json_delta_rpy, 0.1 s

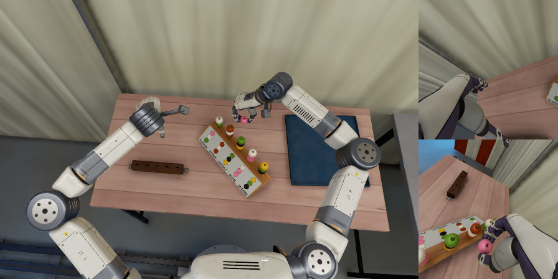R 595 -216 198, -15 -1 -99, 52 85 -9, 24, tips 15 25 125, 24 65 125, 6 63 126, -10 43 56, -22 41 51. L 615 91 305, 0 0 -100, -100 0 0, 96, tips 15 12 123, 21 -106 124, 4 -106 125, -13 -107 122, -28 -104 102. Base. Camera 128 25 1151, 40 -9 -91, -25 -97 -2

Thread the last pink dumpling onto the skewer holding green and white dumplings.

{"right": {"position": {"x": 13.3, "y": 17.3, "z": 6.9}, "rotation": {"roll": 0.2, "pitch": -0.1, "yaw": 0.9}, "grip": 0.10}}
